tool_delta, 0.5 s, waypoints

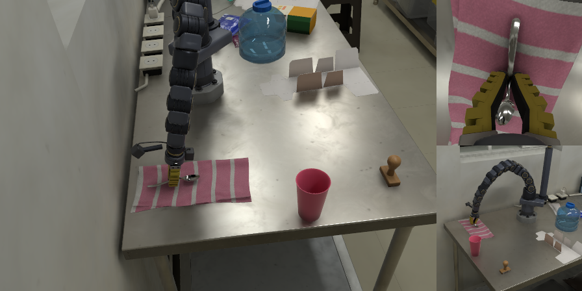R -175 763 718, -21 98 -5, -17 1 99, 1. Camera 791, -5 68 74, 100 7 0

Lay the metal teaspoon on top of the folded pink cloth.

R498500505500500500499
